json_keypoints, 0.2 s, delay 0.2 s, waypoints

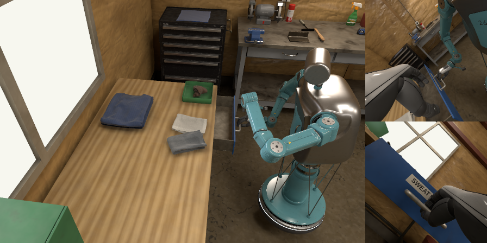R 451 -204 710, 76 1 -65, 65 1 76, 0, tips 15 48 120, 21 55 124, 4 51 123. L 452 44 1003, 0 -8 -100, -2 100 -8, 59, tips 15 -10 124, 21 -84 125, 4 -84 125. Base. Camera 631 1323 1979, 11 -76 -64, -99 -15 1
{"right": {"points": [360.1, -205.9, 787.9, 444.7, -204.5, 702.2, 457.7, -204.2, 717.4], "thumb": [14.7, 47.7, 120.3], "index": [20.7, 54.5, 124.0], "middle": [4.5, 51.3, 122.7]}, "left": {"points": [451.9, 53.5, 1122.6, 450.9, 83.3, 999.8, 452.5, 4.5, 1006.1], "thumb": [14.7, -9.8, 124.1], "index": [21.1, -83.7, 125.4], "middle": [3.8, -84.0, 125.3]}, "base": [0.0, 0.0, 0.000]}

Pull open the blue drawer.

{"right": {"points": [347.3, -207.8, 790.7, 432.1, -205.6, 705.2, 445.0, -205.3, 720.4], "thumb": [20.5, 72.5, 105.9], "index": [19.8, 31.5, 111.8], "middle": [4.9, 44.0, 118.5]}, "left": {"points": [451.1, 53.4, 1123.0, 450.2, 83.5, 1000.2, 451.8, 4.3, 1006.5], "thumb": [14.8, -9.5, 124.1], "index": [21.1, -83.8, 125.4], "middle": [3.8, -83.3, 125.3]}, "base": [0.3, 0.0, 0.000]}
